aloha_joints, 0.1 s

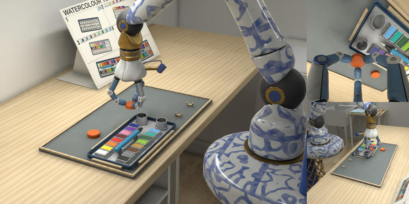R joints 5 25 2 107 -2 48 -92, 500 -26 68, 1 -1 -100, -1 100 -1, 30, tips 0 -24 132, 19 11 132, -19 11 132. Torso joints 527. Base. Camera -178 1164 716, 41 -81 -42, -89 -45 0
[0.084, 0.431, 0.036, 1.871, -0.027, 0.832, -1.614, 0.21, 0.000, -0.024, 0.132, 0.019, 0.011, 0.132, -0.019, 0.011, 0.132, 0.527, 0.000, 0.000, 0.000]

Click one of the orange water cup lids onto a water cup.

[0.099, 0.377, 0.037, 1.972, -0.028, 0.796, -1.626, 0.10, 0.000, -0.016, 0.128, 0.010, 0.005, 0.126, -0.009, 0.006, 0.126, 0.527, 0.000, 0.000, 0.000]
